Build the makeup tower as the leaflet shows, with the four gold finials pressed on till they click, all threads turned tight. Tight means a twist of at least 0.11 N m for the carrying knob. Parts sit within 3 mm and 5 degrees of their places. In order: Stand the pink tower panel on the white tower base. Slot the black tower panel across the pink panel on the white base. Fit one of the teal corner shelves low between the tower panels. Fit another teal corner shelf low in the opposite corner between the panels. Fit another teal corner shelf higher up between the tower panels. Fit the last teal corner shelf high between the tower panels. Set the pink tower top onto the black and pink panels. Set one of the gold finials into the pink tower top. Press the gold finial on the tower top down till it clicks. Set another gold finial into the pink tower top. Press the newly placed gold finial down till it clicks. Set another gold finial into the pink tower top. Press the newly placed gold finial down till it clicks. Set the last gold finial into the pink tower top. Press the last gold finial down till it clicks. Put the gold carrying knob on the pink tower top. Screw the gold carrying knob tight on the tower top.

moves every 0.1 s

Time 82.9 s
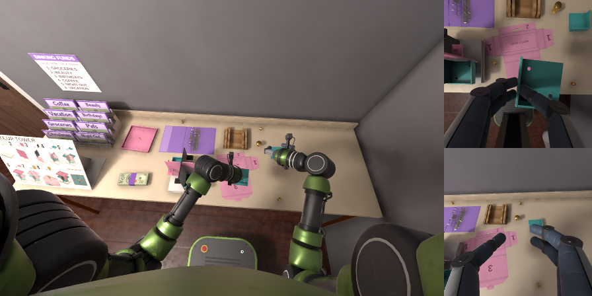C560 R561675354500571571600499501039t500471646i512528647m488528647e555654234 L510692330504596529599500486000t500508645i512493646m488492646e444655246

L440454501500498501500
L434463501
L430471501500498501500
L427481501
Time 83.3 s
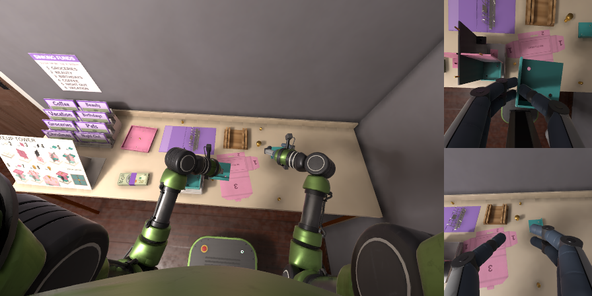C560 R561675354500571571600499501039t500471646i512528647m488528647e555654234 L488680331504596529599500488000t500508645i512493646m488492646e443654240

L425489501500498501500
L424495501
L424498501501498501500
L423501501
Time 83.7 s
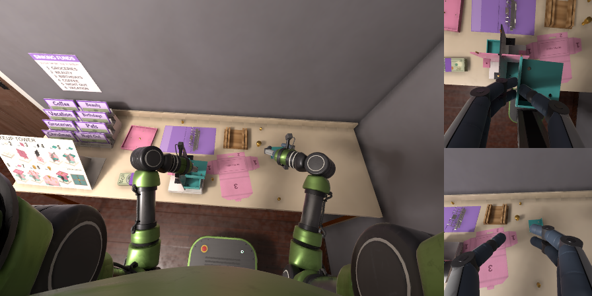C560 R561675354500571571600499501039t500471646i512528647m488528647e555654234 L464678332503596529600500490000t500508645i512493646m488492646e448653236

L424503501500498501500
L425510501500498501500
L428520501500498501500
L438536501500498501500
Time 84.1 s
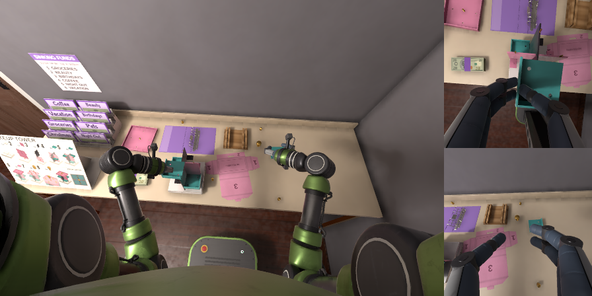C560 R561675354500571571600499501039t500471646i512528647m488528647e555654234 L440682332502596530600500492000t500508645i512493646m488492646e453654240

L451550501500498501500
L469560503
L485561505
L501550510500499501500
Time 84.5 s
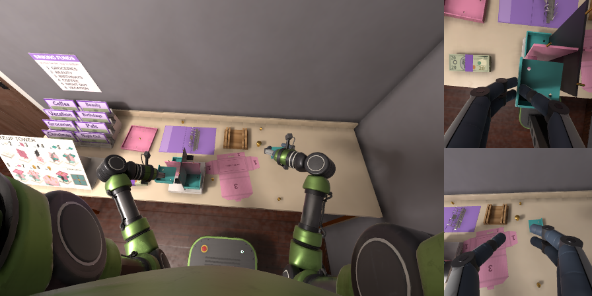C560 R561675354500571571600499501039t500471646i512528647m488528647e556654234 L430701334501596529600501494000t500508645i512493646m488492646e454654243

L511535513
L512518511
hold
L502501501501500500500t500489495i500509496m500510495
